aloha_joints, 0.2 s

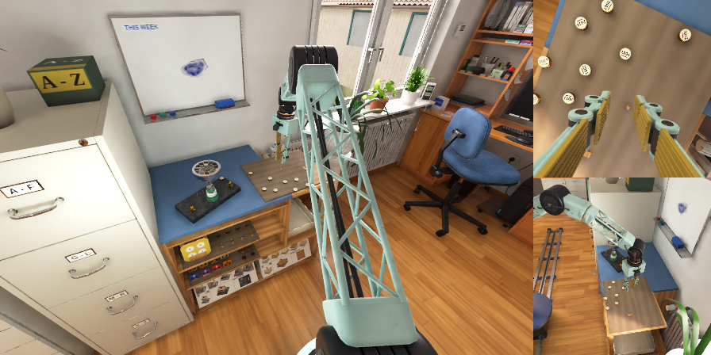R joints 30 62 60 4 61 50, 914 -480 122, 0 7 -100, 99 15 1, 37. Torso joints 174. Base. Camera 53 164 817, 67 -42 -62, -54 -84 0
[0.517, 1.082, 1.042, 0.068, 1.057, 0.864, 0.21, 0.174, 0.000, 0.000, 0.000]

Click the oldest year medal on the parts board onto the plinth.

[0.520, 1.041, 1.148, 0.074, 0.958, 1.160, 0.21, 0.174, 0.000, 0.000, 0.000]
